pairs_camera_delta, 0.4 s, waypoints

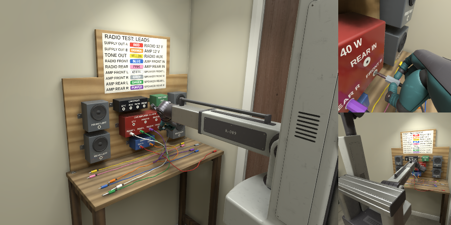R -35 107 1327, -38 76 52, 67 -16 72, 0, tips 19 36 105, 19 57 103, 7 32 69, -8 29 63, -17 31 55. Base. Camera 1419, 2 -97 -24

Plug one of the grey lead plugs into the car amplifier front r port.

position x=+0 y=+0 z=+0 rotation rx=+0.0 ry=+0.0 rz=+0.1 thumb thumb_x=+2 thumb_y=+15 thumb_z=-10 index index_x=+3 index_y=-12 index_z=-8 middle middle_x=+0 middle_y=+0 middle_z=+0 ring ring_x=+0 ring_y=+0 ring_z=-1 little little_x=+0 little_y=+0 little_z=+2 | base forward=+0 left=+0 turn_left=+0.0
